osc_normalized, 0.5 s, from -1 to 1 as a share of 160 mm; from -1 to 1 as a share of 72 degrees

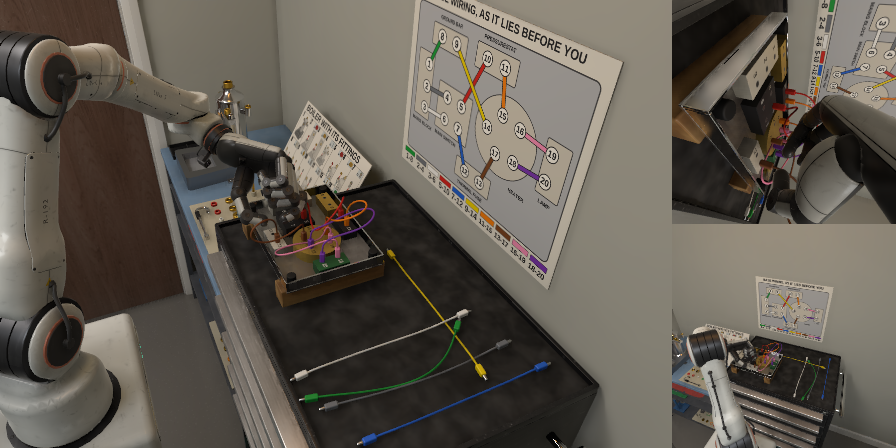R 483 159 104, -15 -83 -54, 98 -18 0, 8, tips 25 45 155, 25 88 157, 9 61 104, -14 57 91, -30 55 83. Base. Camera 238 -651 740, 34 72 -60, 91 -42 0

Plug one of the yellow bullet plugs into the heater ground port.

[0.094, 0.166, 0.406, 0.143, -0.028, -0.012, 0.88, 0.000, 0.000, 0.000, 0.000, 0.000, 0.000, 0.000, 0.000, 0.000, 0.000, 0.001, 0.011, 0.004, -0.001, 0.010, 0.000, 0.000, 0.000]
